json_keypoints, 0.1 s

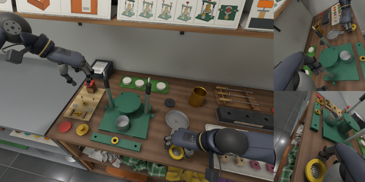R 332 -127 21, 0 0 -100, 43 90 0, 54, tips 15 10 125, 24 79 126, 6 79 126, -9 40 66, -21 39 60. L 457 255 243, -1 -1 -100, -36 93 -1, 32, tips 14 -23 124, 24 -70 126, 6 -70 125, -10 -40 66, -21 -40 59. Base. Camera 129 10 571, 68 8 -73, 11 -99 0
{"right": {"points": [332.4, -126.5, 141.0, 316.6, -160.2, 21.1, 348.2, -93.7, 20.9], "thumb": [15.0, 10.5, 124.5], "index": [23.9, 79.2, 125.8], "middle": [6.3, 79.1, 125.9], "ring": [-9.4, 39.9, 66.3], "little": [-20.8, 39.4, 59.9]}, "left": {"points": [458.5, 257.2, 363.4, 447.8, 279.7, 243.2, 466.7, 231.3, 243.7], "thumb": [14.5, -23.5, 124.1], "index": [23.6, -70.3, 125.7], "middle": [5.9, -70.5, 125.2], "ring": [-10.2, -39.9, 66.3], "little": [-21.4, -39.5, 59.4]}, "base": [0.0, 0.0, 0.000]}

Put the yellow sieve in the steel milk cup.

{"right": {"points": [332.9, -127.2, 140.7, 320.4, -153.7, 20.8, 345.2, -101.5, 20.6], "thumb": [15.5, 18.6, 124.0], "index": [23.9, 77.9, 125.3], "middle": [6.3, 75.1, 124.3], "ring": [-9.9, 39.9, 64.6], "little": [-20.8, 39.4, 57.8]}, "left": {"points": [442.1, 283.9, 320.4, 430.1, 306.8, 200.3, 451.5, 259.4, 200.5], "thumb": [14.5, -23.5, 124.2], "index": [23.6, -70.5, 125.8], "ring": [-10.2, -39.8, 66.3], "little": [-21.0, -39.6, 59.4]}}
